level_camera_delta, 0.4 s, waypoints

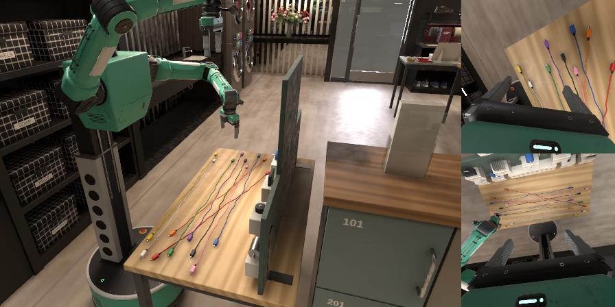R -69 172 1221, 0 100 0, -29 0 -96, 110. L -13 639 1556, -2 98 22, 61 19 -77, 110. Base. Camera 1649, 0 45 89, 100 1 0

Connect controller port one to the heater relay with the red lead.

R500500500500500500500 L528484419522506451500 B500500500
